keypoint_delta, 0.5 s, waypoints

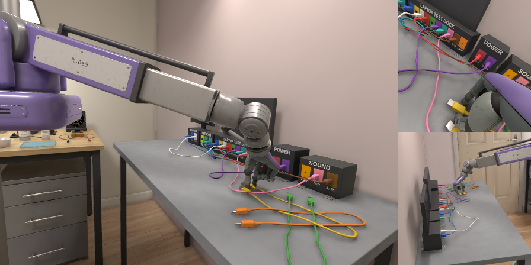R 167 234 599, -18 98 13, 74 5 67, 7, tips 15 29 122, 15 66 123, 6 36 87, -9 31 78, -18 32 71. Base. Camera 248, 1 14 99, 100 -5 0

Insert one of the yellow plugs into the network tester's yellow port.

R500501500505501504495500495t500506500i500499499m500500500r500500499l500501500 B500500500
